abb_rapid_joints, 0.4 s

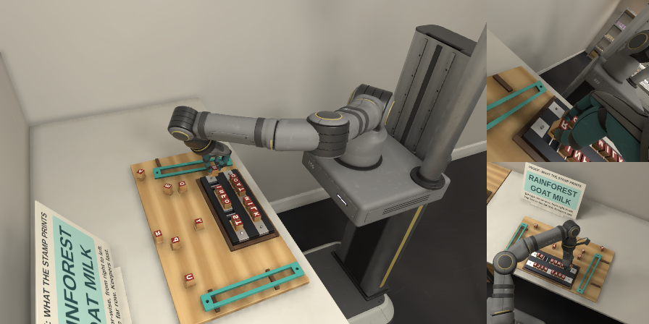R joints -36 79 -82 76 50 105 140, 463 -89 88, 9 -14 -99, -100 -3 -9, 6, tips 13 26 104, 13 52 105, 6 37 52. Torso joints 581. Base. Camera 732 646 754, -34 -70 -63, -92 40 5
MoveAbsJ [-35.7,78.6,-81.9,75.9,50.4,104.6,139.9], vmax, fine, tool0;
g_MoveTo 5.8;
Set_thumb [12.9,26.1,103.7];
Set_index [13.5,51.5,105.3];
Set_middle [5.8,37.4,52.4];
Set_torso [580.7];
Set_base [0.0,0.0,0.0];

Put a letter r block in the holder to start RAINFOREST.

MoveAbsJ [-35.4,78.2,-81.4,76.0,51.1,105.0,141.9], vmax, fine, tool0;
g_MoveTo 0.0;
Set_thumb [14.5,38.4,99.9];
Set_index [14.8,40.2,100.6];
Set_middle [5.7,37.4,52.3];
Set_base [0.1,0.1,0.0];
